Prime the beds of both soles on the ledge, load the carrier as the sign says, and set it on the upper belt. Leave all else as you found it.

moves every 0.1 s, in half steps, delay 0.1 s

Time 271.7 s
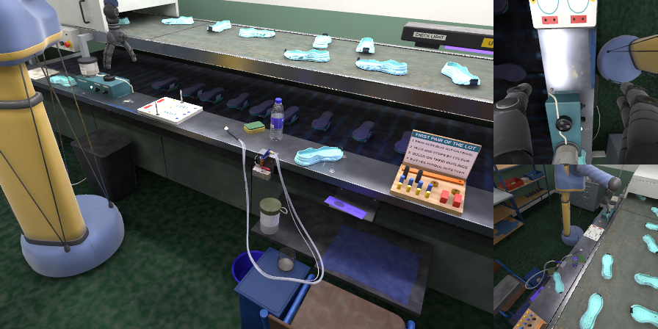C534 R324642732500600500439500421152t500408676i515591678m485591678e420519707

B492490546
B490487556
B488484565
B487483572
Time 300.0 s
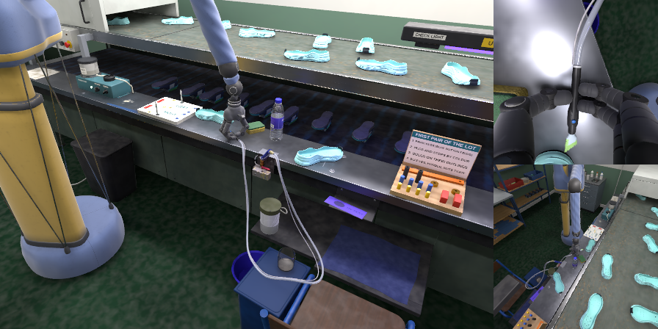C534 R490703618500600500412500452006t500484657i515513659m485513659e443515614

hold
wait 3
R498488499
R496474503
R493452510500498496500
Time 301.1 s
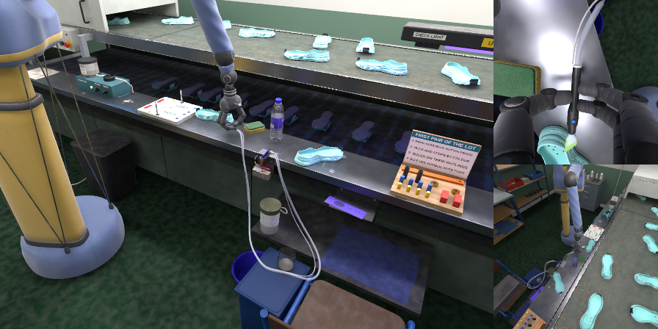C534 R486691625508600500416506446006t500484657i515512659m485513659e442503605

R454472580495476477500
R452476581495476477500
R453476579497476476500
R454476577497474476500
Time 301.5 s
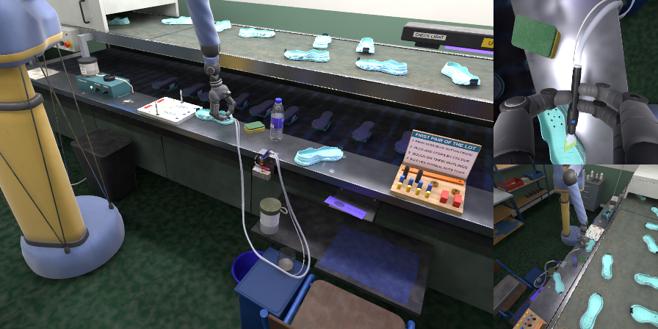C534 R477686642525597499429517432006t500484657i515513659m485512659e441499604

R452476576497474476500
R456476574496478478500
R460482565497480480500
R470496552498484483500
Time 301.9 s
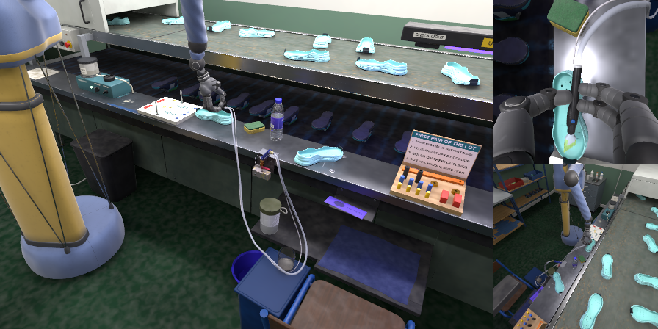C534 R469681658540591502445526420006t500484657i515513659m485512659e442501607

R477508533499488488500
R486514517
R493512505499496497500
hold
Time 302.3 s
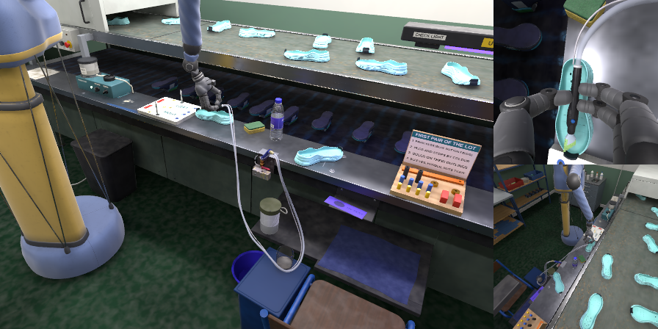C534 R465683664546589504453529417006t500484658i515513659m485512659e443506611

R498500499
hold
hold
hold
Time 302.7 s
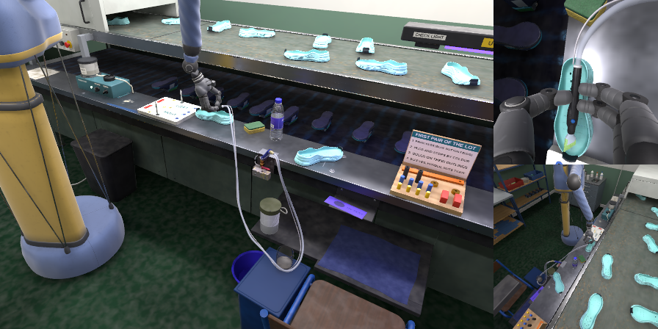C534 R465684664547588504454529416006t500484658i515513659m485512659e443507612

hold
hold
hold
R499504502498500499500
R502512505496498495500
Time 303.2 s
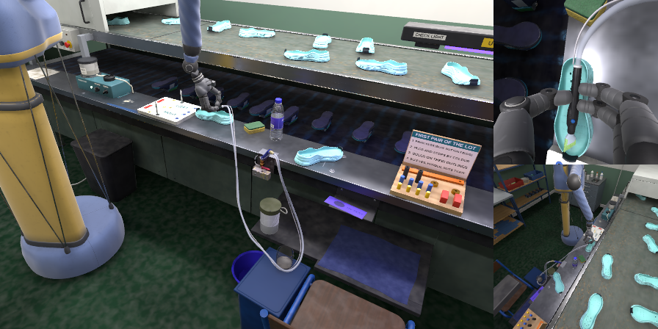C534 R465684664547588504454529416006t500484658i515513659m485512659e443507612

R503520506492498493500
R504524505492498493500
R502520505495498497500
R501510498
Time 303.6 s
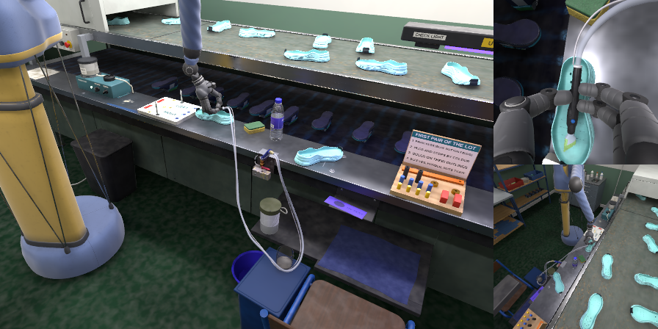C534 R466689666549587501455526415006t500484658i515513659m485512659e443513616

R507504492
R516500488
R528498481
R537496477
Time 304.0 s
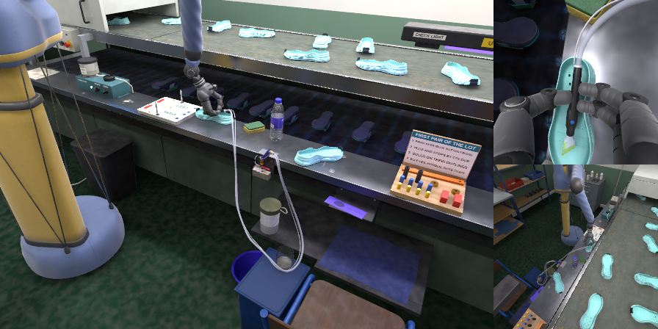C534 R468690665549587500456525414006t500484658i515513660m485512659e443514617

R545496476
R544494481i500484490
R537494486
R524494490
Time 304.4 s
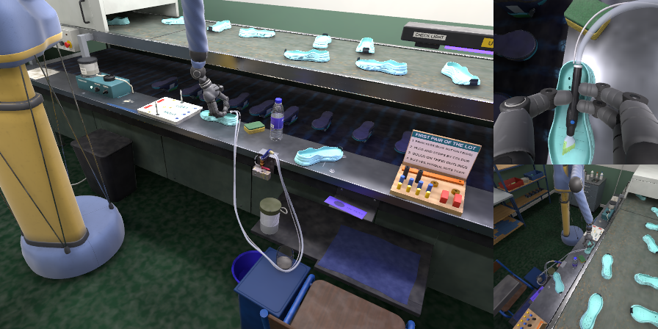C534 R477690661549587500456525414006t500484658i515513660m485512659e443512616

R503496495
R482498504
R465500510
R456500515
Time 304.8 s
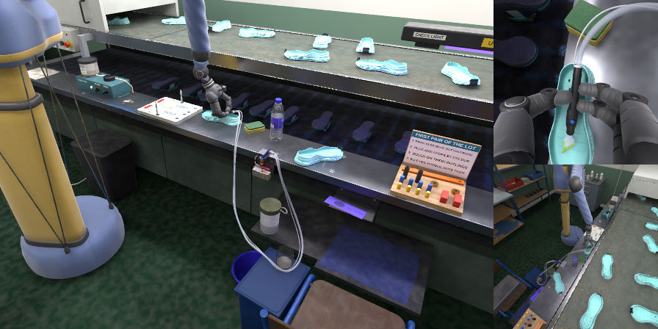C534 R479690660549587500456525414006t500484658i515513659m485512659e443511615

R451500519
R455498521
R463498518
R472498514
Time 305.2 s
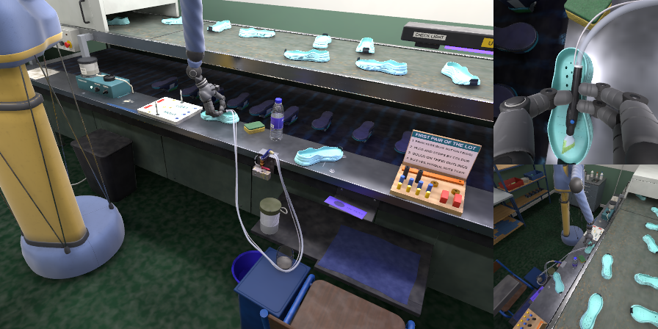C534 R470690664549587500456526414006t500484658i515513659m485512659e443513617

R485496508
hold
hold
hold
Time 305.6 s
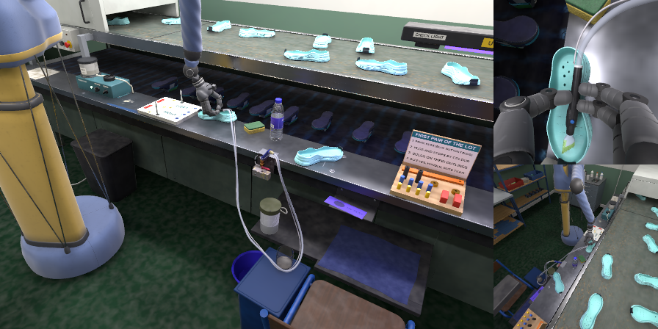C534 R467690666550587500456526414006t500484658i515513659m485512659e443514618

hold
R507498495499498497500
R517500489
R528498481
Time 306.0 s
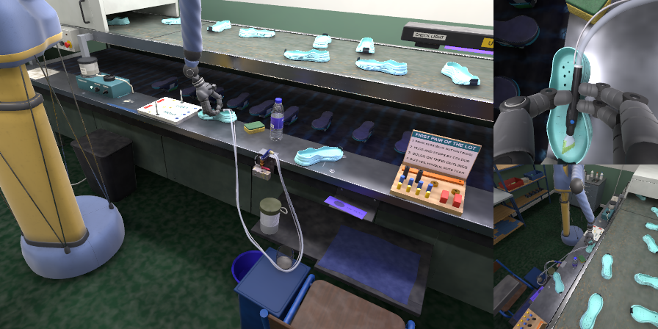C534 R467690666550587500456526414006t500484658i515513659m485512659e443514618

R537496477
R545496476t500517490m500486494
R543496480
R535494485
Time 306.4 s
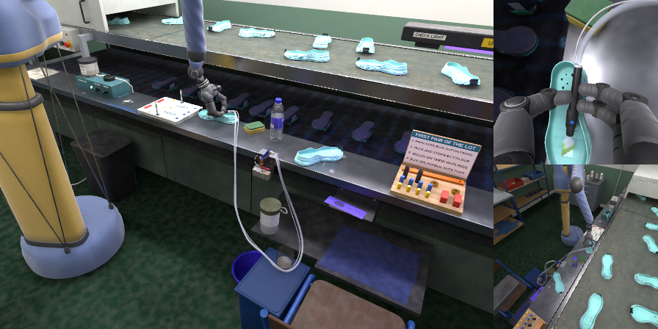C534 R475691662550587500456526414006t500484658i515513659m485512658e443512617

R525496488
R505496496
R484498505
R465500510
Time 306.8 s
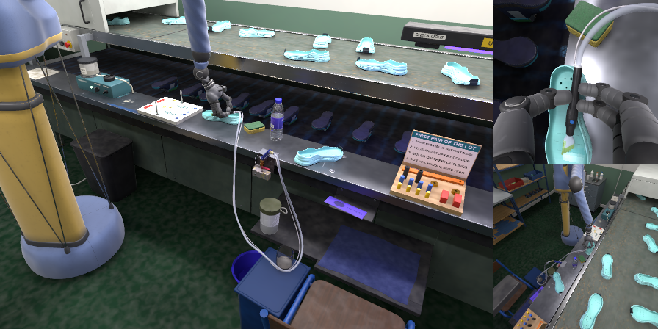C534 R480690660550587500456526414006t500483658i515513659m485512659e443511616

R455500516
R451500519
R454498523
R462498520
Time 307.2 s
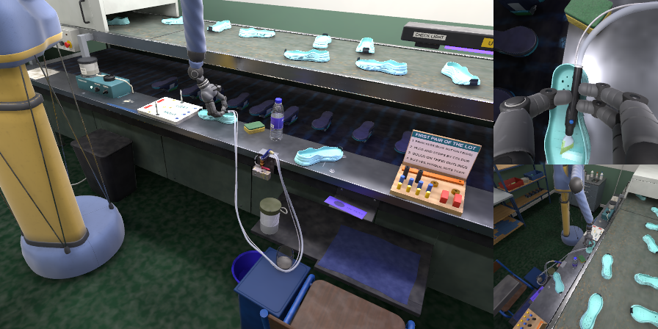C534 R472691662550587501456526414006t500483658i515513659m485511659e443513617

R469498515
R482498508
hold
R496498500
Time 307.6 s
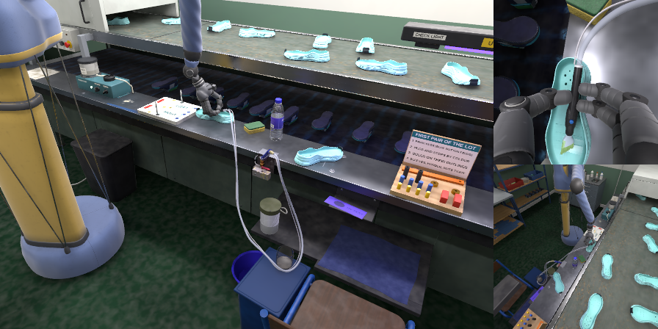C534 R467690666550587501456526414006t500483658i515513659m485511659e443514618

hold
hold
R496490500496500498500
R495482497493502501500
R493478496481506506500
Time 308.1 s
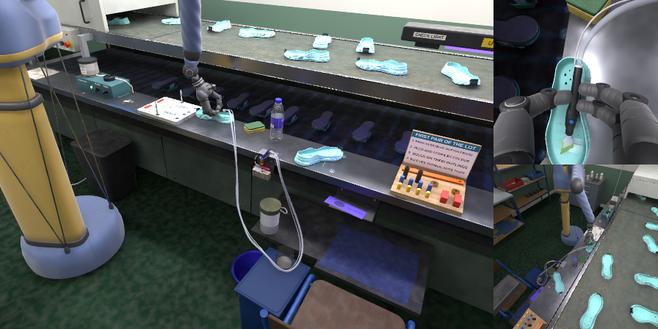C534 R466690666550587500456525414006t500483658i515513659m485511659e443514618

R492478493468512508500
R490480493467514507500
R492482493469512506500
R494490494479508505500
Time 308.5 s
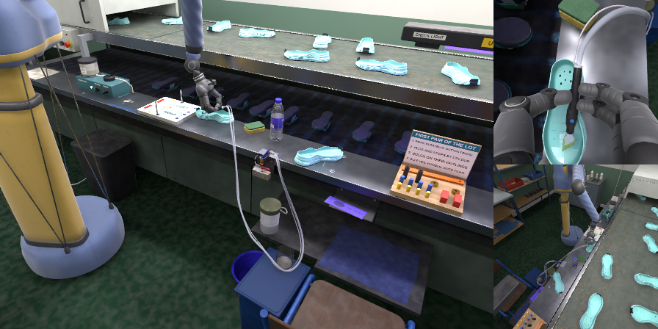C534 R465686664545588482449508414006t500483658i515513659m485512660e444518622

R496494495487506502500
hold
hold
hold
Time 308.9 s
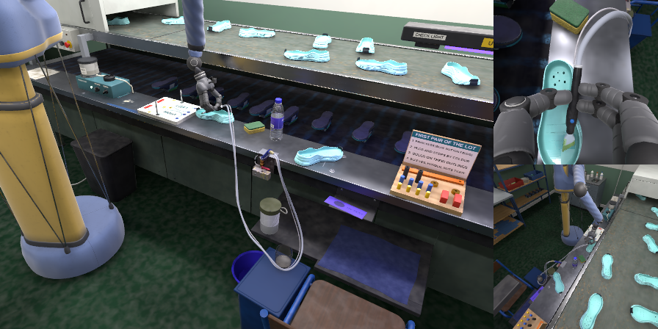C534 R464686663541587471445498416006t500483658i515513659m485512660e444522626

R498498499498500499500
hold
R498496499
hold
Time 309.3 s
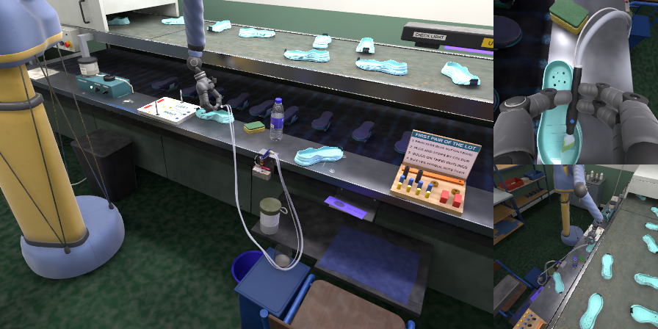C534 R464686663541586471445498416006t500483658i515513659m485512659e444522626

hold
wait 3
R499498497
hold
hold
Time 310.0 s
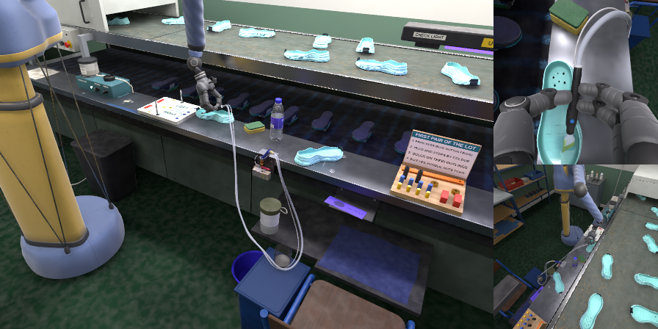C534 R464686663541586471445498416006t500483658i515513659m485512659e444522626

R496496498
hold
R496496503498496499500
R495496513493492501500
R496500516493490501500
R496506512
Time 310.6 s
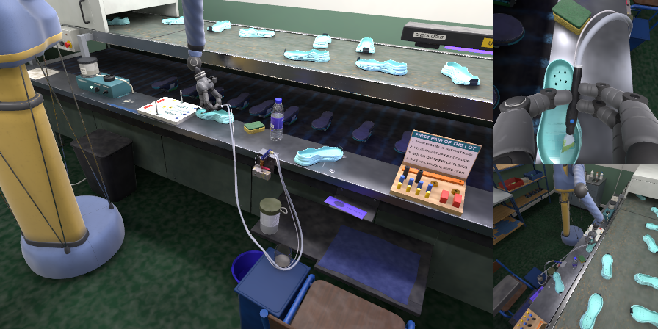C534 R464686665542586470448495415006t500483658i515513659m485512659e443523627

R501508503
R510506499
R522504494
R536500488
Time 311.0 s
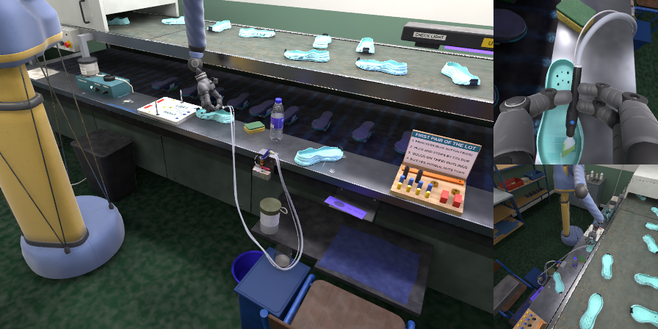C534 R466687665542586470450495414006t500483658i515512660m485512659e443525628

R544498481
R546496477
R544496478
R544494478
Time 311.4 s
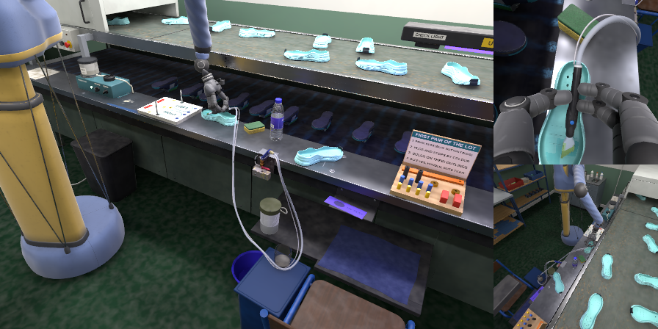C534 R475688662542586470449494414006t500483658i515512660m485511659e443523627

R540494481
R533494486i500484489m500487494
hold
R492498502
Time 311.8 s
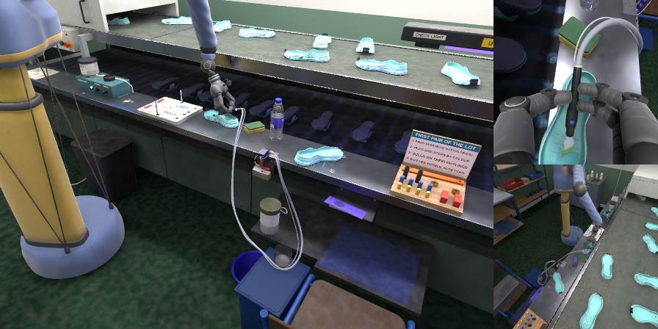C534 R483687658542586470449494414006t500483658i515512660m485511659e444521625

R471498507
R457500513
R452500517
R453500520
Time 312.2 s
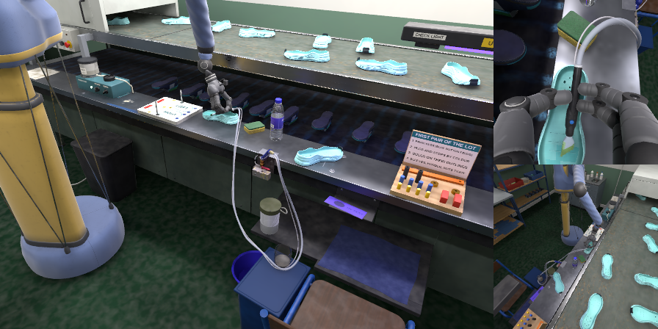C534 R477687660542586470449495414006t500483658i515512660m485511659e444521625

R453498520
R452496517
R454496514498498499500
R463494510
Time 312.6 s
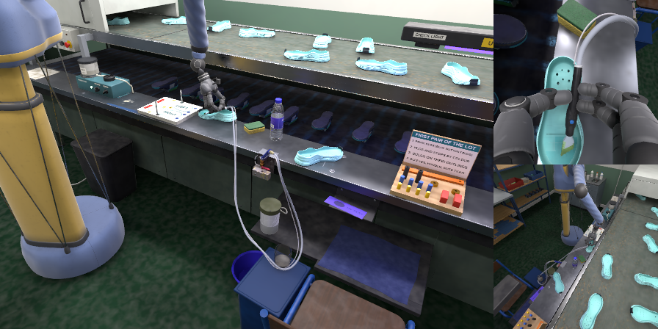C534 R468687664542586470449495414006t500483658i515512660m485511659e443524627

R475494505
hold
hold
hold
hold
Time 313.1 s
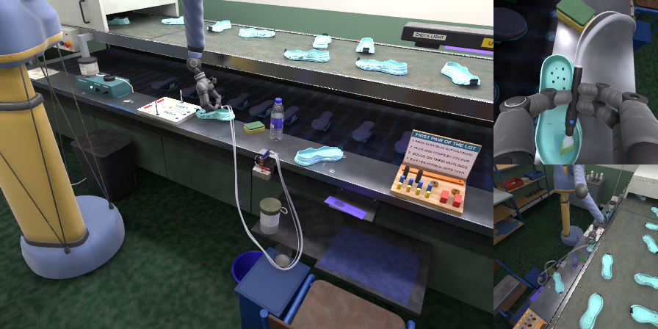C534 R464687666543585470450495414006t500483658i515512660m485511659e443525629

hold
R508498498
R519500494
R533500489498500499500
R543498484
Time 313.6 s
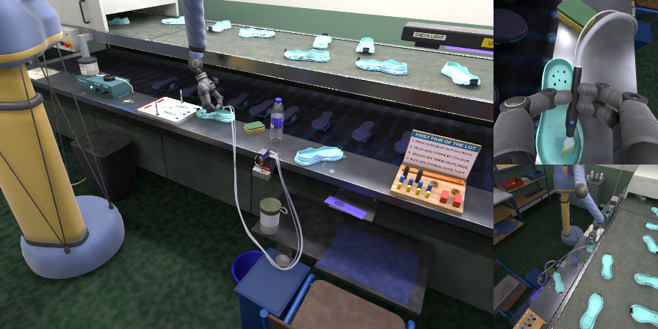C534 R467688665542585470450494414006t500483658i515512660m485512659e443525628

R544496481
R545496476
R544496478
R543494480
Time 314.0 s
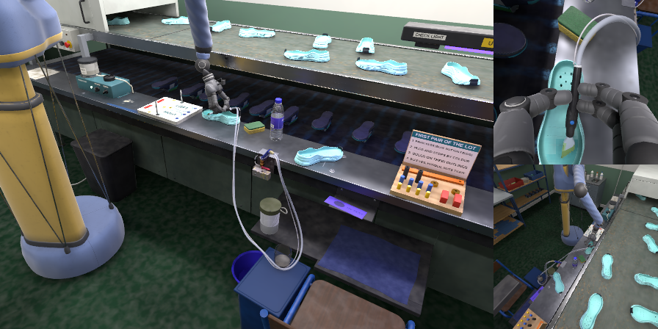C534 R476687661542585469450494414006t500483658i515512660m485511659e443523626

R536494483
R526496489
R504498497t500518489m500488495
R481498506
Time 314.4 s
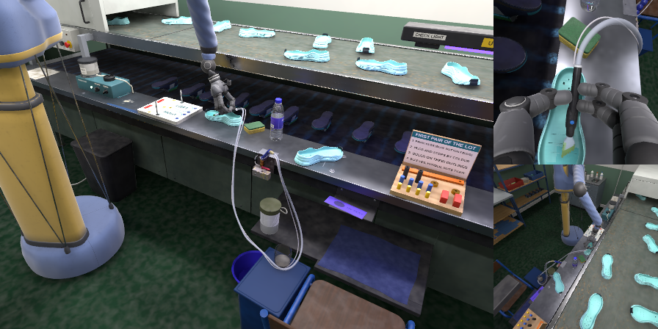C534 R483687658542585469450494414006t500483658i515512660m485511659e444521625

R464498512
R455500516
R451500519
R451498519
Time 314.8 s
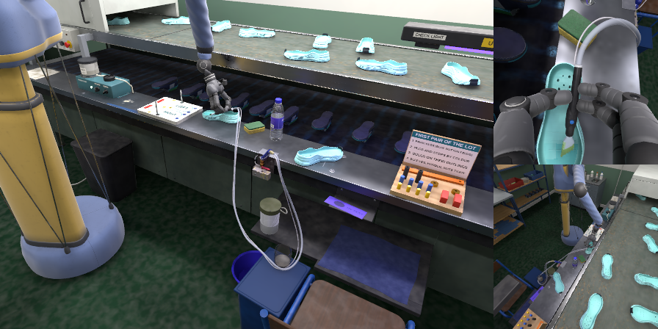C534 R476687661542585470449494414006t500483658i515512660m485511659e444522626

R451498519
R453496515
R458496511
R469494506
